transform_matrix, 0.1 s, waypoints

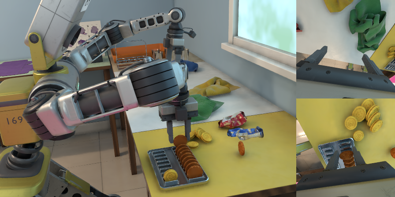R 403 -105 58, 0 0 -100, 100 1 0, 42. L 490 309 180, -14 0 -99, 4 -100 0, 110. Base. Camera 194 -941 514, 13 93 -35, 98 -17 -7
right matrix: -0.015 1.000 0.004 0.403 1.000 0.015 0.005 -0.105 0.004 0.004 -1.000 0.058; gripper: 0.042
left matrix: 0.989 0.039 -0.140 0.490 0.039 -0.999 -0.004 0.309 -0.140 -0.001 -0.990 0.180; gripper: 0.110
base: 0.000 0.000 0.000

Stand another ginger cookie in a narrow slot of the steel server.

right matrix: -0.019 1.000 -0.001 0.404 1.000 0.019 0.006 -0.105 0.006 -0.001 -1.000 0.049; gripper: 0.039
left matrix: 0.991 0.039 -0.125 0.490 0.039 -0.999 -0.006 0.309 -0.125 0.001 -0.992 0.180
base: 0.000 0.000 0.001
